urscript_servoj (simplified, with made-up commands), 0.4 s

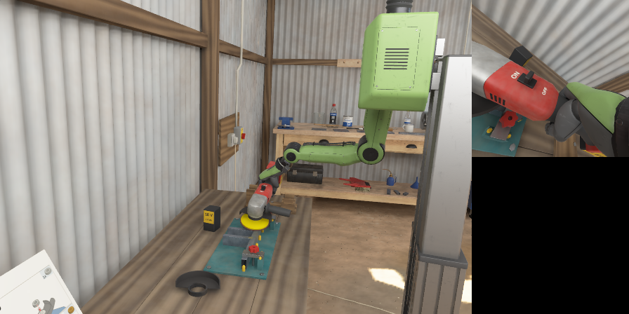R joints -2 16 89 -52 7, 472 -308 927, -3 -20 -98, 100 -10 -1, 1, tips 11 36 122, 20 54 121, 5 49 122, -11 61 121. Torso joints 947. Base. Camera 70 1144 1405, 35 -91 -21, -93 -36 2
servoj([-0.0343, 0.2800, 1.5613, -0.9115, 0.1287])
rq_move(252)
set_thumb([0.011, 0.036, 0.122])
set_index([0.020, 0.054, 0.121])
set_middle([0.005, 0.049, 0.122])
set_ring([-0.011, 0.061, 0.121])
set_torso([0.947])
set_base([0.000, 0.000, 0.0000])

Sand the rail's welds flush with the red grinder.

servoj([-0.0438, 0.2945, 1.5854, -0.9269, 0.1588])
rq_move(255)
set_thumb([0.013, 0.055, 0.115])
set_index([0.020, 0.048, 0.120])
set_middle([0.005, 0.047, 0.121])
set_ring([-0.011, 0.058, 0.120])
set_base([0.000, 0.000, -0.0002])
